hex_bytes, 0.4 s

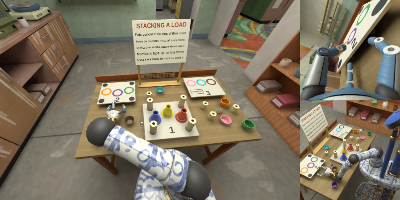R -255 673 555, -9 5 99, 0 100 -5, 73, tips 0 -19 147, 50 29 147, -50 29 147. Base. Head -6 49. Camera 738, 0 75 66, 100 0 0

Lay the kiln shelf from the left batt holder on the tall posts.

7FA8639CB8008008007AE800800800800800800800800800800800800800800
